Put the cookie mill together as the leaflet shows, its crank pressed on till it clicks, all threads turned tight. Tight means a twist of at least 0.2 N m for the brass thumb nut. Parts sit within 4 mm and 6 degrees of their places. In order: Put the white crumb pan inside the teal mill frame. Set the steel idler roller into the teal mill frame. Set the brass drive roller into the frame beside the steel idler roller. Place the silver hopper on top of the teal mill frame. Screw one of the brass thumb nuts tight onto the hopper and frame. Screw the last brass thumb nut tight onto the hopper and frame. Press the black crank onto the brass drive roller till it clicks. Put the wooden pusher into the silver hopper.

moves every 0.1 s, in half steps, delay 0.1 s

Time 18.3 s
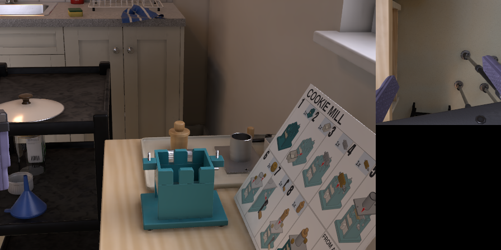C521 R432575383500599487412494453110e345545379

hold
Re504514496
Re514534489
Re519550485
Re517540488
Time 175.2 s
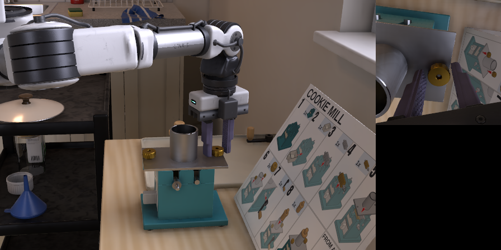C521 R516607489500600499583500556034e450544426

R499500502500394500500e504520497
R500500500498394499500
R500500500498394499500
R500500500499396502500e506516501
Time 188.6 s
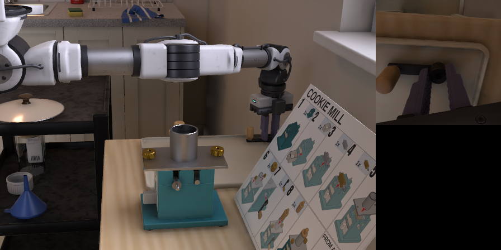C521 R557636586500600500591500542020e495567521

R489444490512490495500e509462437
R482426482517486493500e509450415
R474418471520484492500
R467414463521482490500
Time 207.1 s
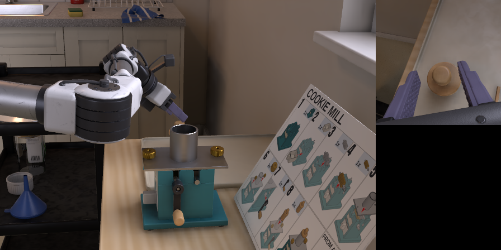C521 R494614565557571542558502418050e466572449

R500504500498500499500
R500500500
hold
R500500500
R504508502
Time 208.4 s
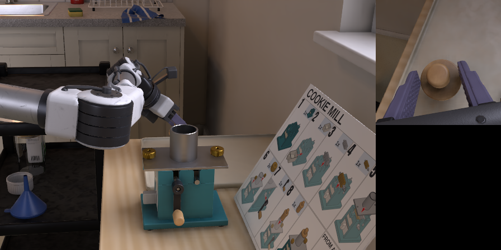C521 R496622566557571542559500419050e466576451

R500498500500500500460
R500498500500500500460
R500500500500500500460
R500500500500500500460
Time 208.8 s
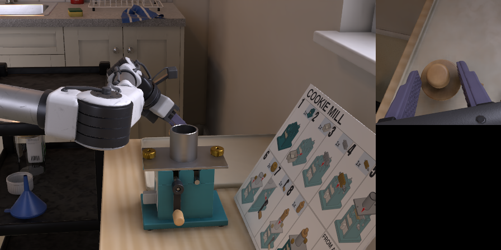C521 R496622566557571542559501419040e465576451

R500500500500500500467
hold
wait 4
R500492500
R501480498
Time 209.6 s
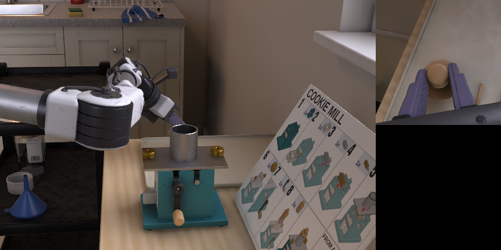C521 R496622566557571542559501419026e466576451

R501458494500502500500
R502438487500504500500
R502420474500508500500
R500410460500512500500
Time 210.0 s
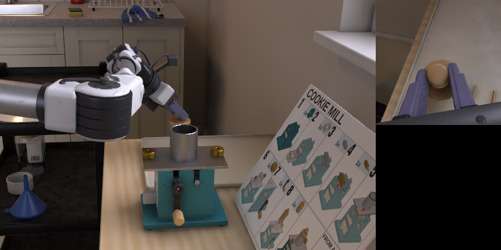C521 R496611564558571541557501418026e466571450

R501410445500516500500
R502416434498516499500e489448461
R502424425500516500500e482450446
R501428418500518500500e479456444
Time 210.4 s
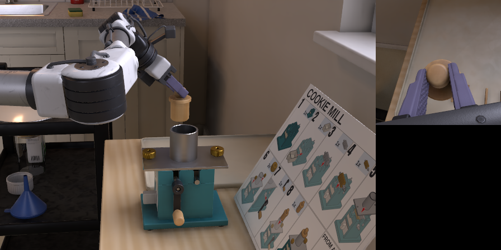C521 R496593552562571534548500412026e464561443

R501434413499518502500
R503440410499516502500
R504448403500516500500
R503452401500518500500
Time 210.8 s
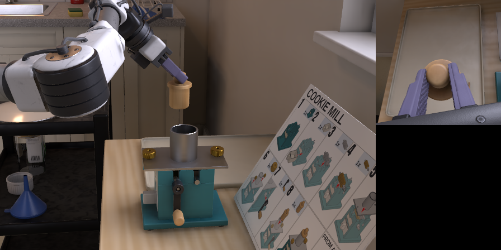C521 R496579533565571526537501407026e459553429

R502460398500518500500
R503468396500516500500
R506482400500516500500e449496432
R506494409500516500500e452502440
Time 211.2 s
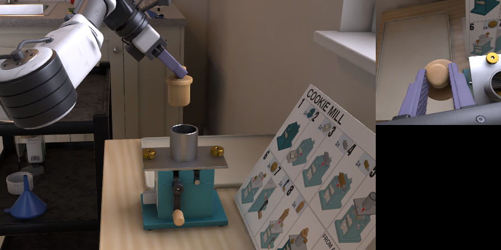C521 R497571511568571518525501403026e449552414

R505502433500512500500
R502506456500506500500
R502506479
R501502494498502499500
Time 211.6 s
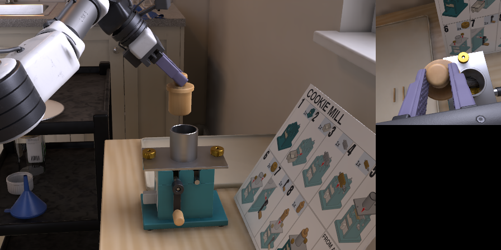C521 R498572498569571513518501402026e441553404

hold
R500500500
hold
hold
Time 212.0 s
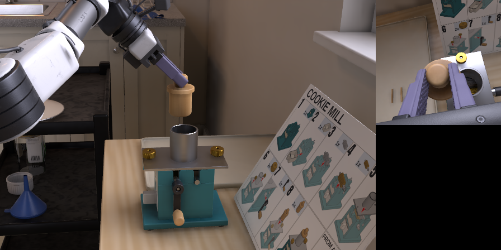C521 R498572498570571512517500401026e441553404

R502500492
R505502480
R508504466501502503500
R509506455501504503500
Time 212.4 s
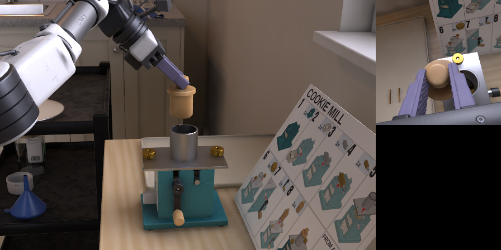C521 R498572495569571512517500401026e440554402

R509510460
R506512470500502500500
R504516484
R500520496
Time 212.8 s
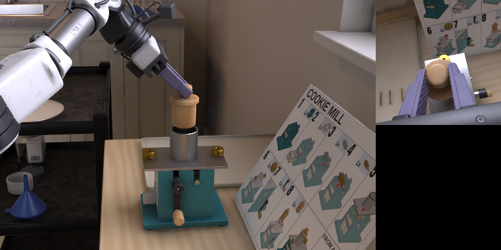C521 R500575487569572511515501401026e435558397

R499526502
R500532500
R500536500
R500536500
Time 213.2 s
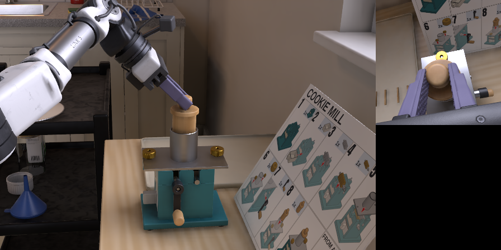C521 R500581487569572511515501401026e434561396

R497532501
R497526501
R500516500
R501508498
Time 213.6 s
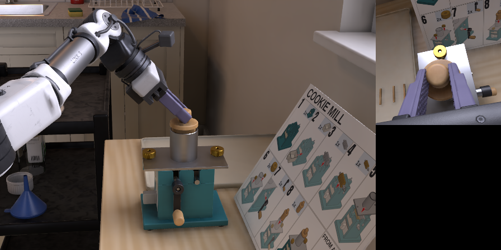C521 R500587487569572511515501401026e433565396

R500502500
R500500500
hold
hold
hold
R500500500500500500520
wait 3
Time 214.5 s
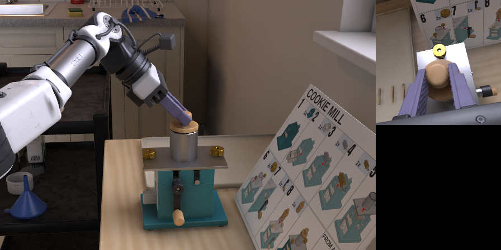C521 R500588487569572511515501401026e433566396

hold
hold
hold
hold
R496492498
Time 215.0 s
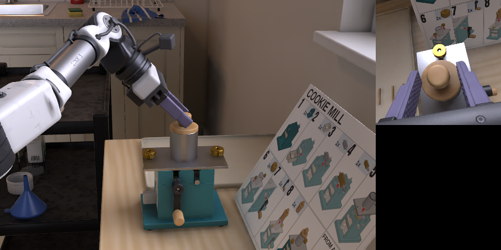C521 R500588487569572511515501401046e433566396

R492484498500500500516
R486468497
R477454497499500502537e495464497
R470436496
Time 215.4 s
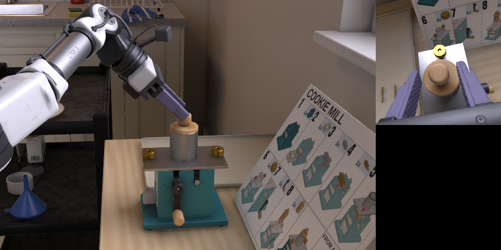C521 R498583486569572511515501401048e433564395

R465424494500500500540
R462418494500500500535
R461416494500500500526
R462418494
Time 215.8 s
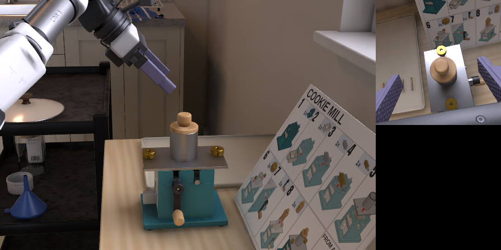C521 R490566485569572511515501401105e431554395

R467426494
R475446496
R486466497e491476500
R495482497
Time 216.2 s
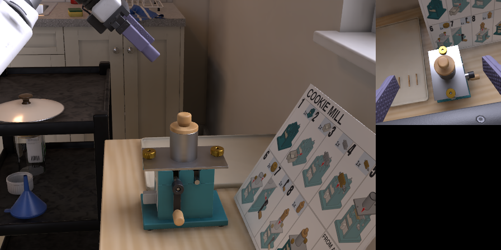C521 R483553484569572511515501401109e429546395

R498494499
hold
hold
hold
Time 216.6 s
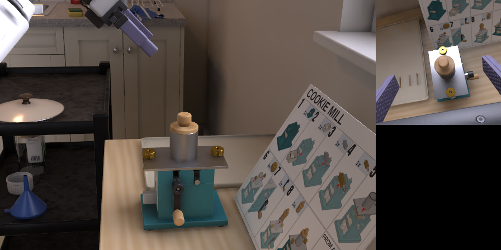C521 R483551484569572511515501401109e428544395

hold
hold
hold
hold
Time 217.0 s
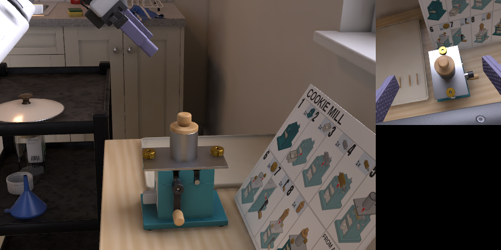C521 R483551484569572511515501401109e428544395

hold
hold
hold
hold
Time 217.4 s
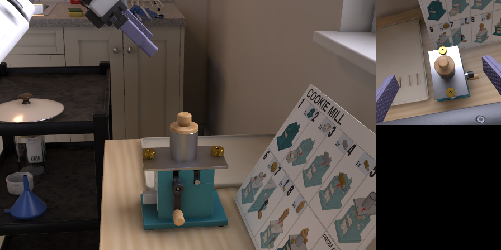C521 R483551484569572511515501401109e428544395

done
